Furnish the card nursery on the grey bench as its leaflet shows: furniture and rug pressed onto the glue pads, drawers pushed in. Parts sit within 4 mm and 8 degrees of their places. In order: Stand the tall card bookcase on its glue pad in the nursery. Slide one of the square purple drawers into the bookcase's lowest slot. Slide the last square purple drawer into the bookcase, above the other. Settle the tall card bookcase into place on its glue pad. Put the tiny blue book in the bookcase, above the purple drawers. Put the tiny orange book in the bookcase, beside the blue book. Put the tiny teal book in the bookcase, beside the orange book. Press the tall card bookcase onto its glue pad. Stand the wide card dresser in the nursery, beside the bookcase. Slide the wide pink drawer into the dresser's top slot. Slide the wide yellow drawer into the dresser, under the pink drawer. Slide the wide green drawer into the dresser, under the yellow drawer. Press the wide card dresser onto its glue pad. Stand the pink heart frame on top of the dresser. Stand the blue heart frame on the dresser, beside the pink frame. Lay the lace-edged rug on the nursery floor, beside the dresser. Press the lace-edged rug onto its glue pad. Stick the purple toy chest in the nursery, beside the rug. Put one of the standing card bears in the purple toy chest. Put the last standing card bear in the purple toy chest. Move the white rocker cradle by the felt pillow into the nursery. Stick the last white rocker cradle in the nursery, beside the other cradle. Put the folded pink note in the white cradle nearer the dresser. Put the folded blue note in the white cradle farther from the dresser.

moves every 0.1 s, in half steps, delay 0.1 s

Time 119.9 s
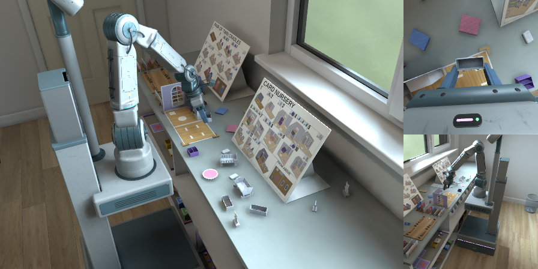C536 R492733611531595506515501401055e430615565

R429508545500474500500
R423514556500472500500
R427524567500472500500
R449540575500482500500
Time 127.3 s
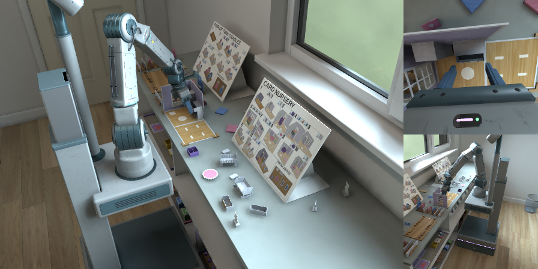C536 R477737637523597511538501407036e427619579

R500500500500500500488
hold
R510500503
R520500505
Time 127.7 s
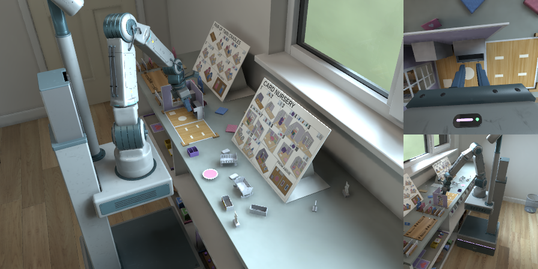C536 R478737637523597511538501407024e427619580

R519500507
R513500506
R507498504
hold
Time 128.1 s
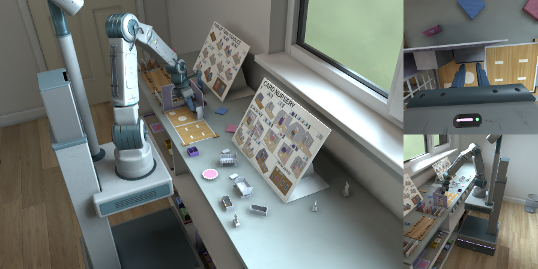C536 R481737638523597510538501407024e429619581

hold
hold
R487498494
R474492489
